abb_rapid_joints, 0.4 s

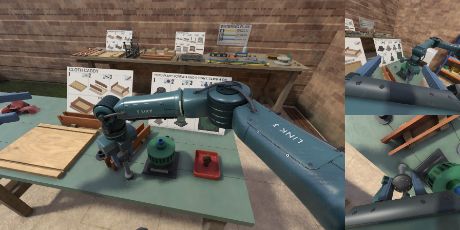R joints 91 -5 -101 68 -85 80 34, 468 91 917, 0 0 -100, 62 -79 0, 44. L joints 35 52 -3 82 -49 82 -61, 504 316 1142, 28 -96 -7, -96 -29 2, 110. Torso joints 399. Base. Camera 115 -16 1343, 80 -15 -59, -19 -98 0
T_ROB_R: MoveAbsJ [91.0,-4.7,-101.3,67.7,-84.6,79.9,33.8], vmax, fine, tool0;
T_ROB_R: g_MoveTo 44.0;
T_ROB_L: MoveAbsJ [35.0,52.5,-3.1,81.6,-48.8,82.0,-60.7], vmax, fine, tool0;
T_ROB_L: g_MoveTo 110.0;
Set_torso [399.4];
Set_base [0.0,0.0,0.0];

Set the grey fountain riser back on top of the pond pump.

T_ROB_R: MoveAbsJ [94.3,-4.0,-99.1,68.7,-82.5,82.9,35.7], vmax, fine, tool0;
T_ROB_R: g_MoveTo 30.7;
T_ROB_L: MoveAbsJ [34.9,52.5,-3.0,81.7,-48.8,81.9,-60.7], vmax, fine, tool0;
